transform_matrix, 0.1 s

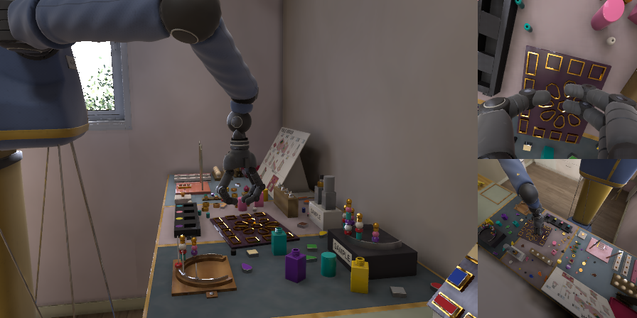R 667 -277 71, 0 -1 -100, 98 22 0, 20, tips 0 -22 158, 15 20 160, -15 20 160. Camera 384 -1392 393, 24 96 -15, 97 -24 -1
matrix: -0.221 0.975 0.000 0.667 0.975 0.221 -0.011 -0.277 -0.011 -0.003 -1.000 0.071; gripper: 0.020; thumb: 0.000 -0.022 0.158; index: 0.015 0.020 0.160; middle: -0.015 0.020 0.160

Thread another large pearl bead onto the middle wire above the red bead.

matrix: -0.246 0.969 0.008 0.696 0.969 0.246 -0.008 -0.236 -0.009 0.006 -1.000 0.061; thumb: 0.000 -0.022 0.159; index: 0.015 0.021 0.160; middle: -0.015 0.021 0.160
